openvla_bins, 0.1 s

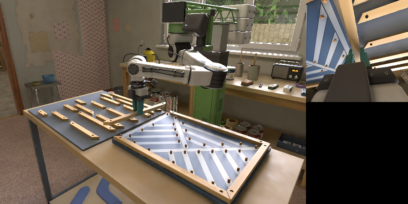R -71 46 987, -1 94 35, -67 -27 69, 21. Base. Camera 468, 0 -94 -35

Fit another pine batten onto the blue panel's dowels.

135 134 125 127 124 126 1 128 128 128
